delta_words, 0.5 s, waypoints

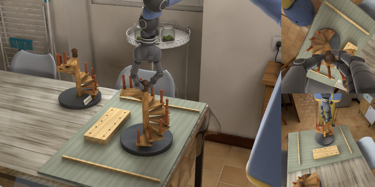R 0 688 1406, -7 100 2, -100 -6 -7, 14, tips 0 -18 176, 15 18 177, -15 17 178. Base. Camera 1735, -1 46 89, 100 3 0

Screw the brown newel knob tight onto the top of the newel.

R near 2 cw 22 close 14t500509497i500493498m500493498 B500500500
